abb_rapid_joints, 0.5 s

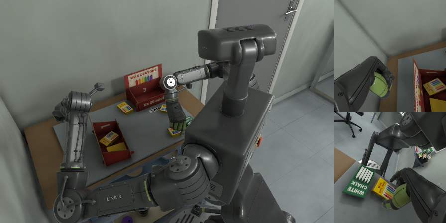R joints 57 56 -71 117 107 -86 -94, 292 -178 38, 5 8 -100, -85 53 0, 38, tips 15 10 124, 15 83 125, 6 43 74, -10 40 66, -21 39 60. L joints 64 36 -43 107 45 -91 47, 558 150 227, 13 -13 -98, -99 5 -14, 0, tips 21 -44 80, 17 -47 124, 6 -44 74, -10 -40 66, -22 -38 60. Torso joints 405. Base. Camera -108 555 902, 39 -63 -67, -85 -53 0
T_ROB_R: MoveAbsJ [56.8,56.3,-71.1,116.8,107.3,-85.7,-94.2], vmax, fine, tool0;
T_ROB_R: g_MoveTo 38.1;
T_ROB_R: Set_thumb [15.2,10.1,124.3];
T_ROB_R: Set_index [14.8,83.3,125.1];
T_ROB_R: Set_middle [6.1,43.2,74.3];
T_ROB_R: Set_ring [-9.6,39.9,65.7];
T_ROB_R: Set_little [-21.0,38.8,59.5];
T_ROB_L: MoveAbsJ [64.3,35.8,-43.0,107.5,44.6,-90.5,47.2], vmax, fine, tool0;
T_ROB_L: g_MoveTo 0.0;
T_ROB_L: Set_thumb [21.0,-44.2,80.3];
T_ROB_L: Set_index [17.5,-47.1,124.3];
T_ROB_L: Set_middle [6.0,-43.9,74.2];
T_ROB_L: Set_ring [-9.9,-40.3,66.2];
T_ROB_L: Set_little [-22.0,-38.3,59.9];
Set_torso [404.6];
Set_base [0.0,0.0,0.0];

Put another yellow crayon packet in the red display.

T_ROB_R: MoveAbsJ [55.6,55.9,-71.7,115.7,105.8,-84.9,-95.4], vmax, fine, tool0;
T_ROB_R: g_MoveTo 13.8;
T_ROB_R: Set_thumb [15.3,20.5,124.3];
T_ROB_R: Set_index [15.7,72.6,125.2];
T_ROB_R: Set_middle [6.1,43.2,73.3];
T_ROB_R: Set_ring [-9.7,39.9,65.7];
T_ROB_R: Set_little [-21.0,38.8,58.5];
T_ROB_L: MoveAbsJ [64.4,35.7,-43.0,107.4,44.6,-90.5,47.2], vmax, fine, tool0;
T_ROB_L: Set_thumb [20.9,-44.3,80.4];
T_ROB_L: Set_index [17.3,-47.7,125.3];
T_ROB_L: Set_middle [6.0,-43.9,74.1];
T_ROB_L: Set_ring [-10.1,-39.6,66.9];
Set_base [0.1,0.1,0.0];
